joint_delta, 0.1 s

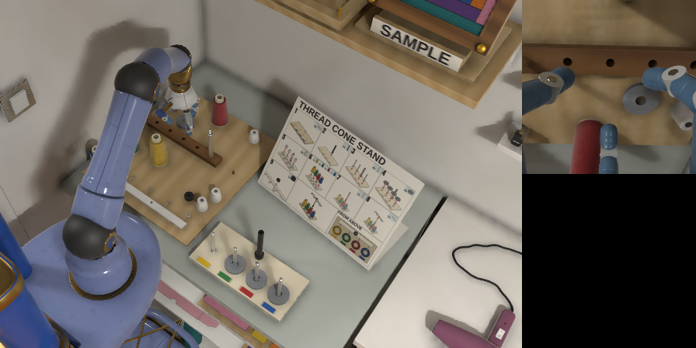R joints -13 46 11 83 -10 52 -34, 568 186 105, 0 0 -100, 48 88 0, 66, tips 0 -41 147, 35 20 146, -36 21 147. Torso joints 581. Base. Camera -275 -647 1439, 50 32 -80, 59 -81 4

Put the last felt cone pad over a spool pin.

R470582497368496542512501t500501500i500500500m500501500 B500500500
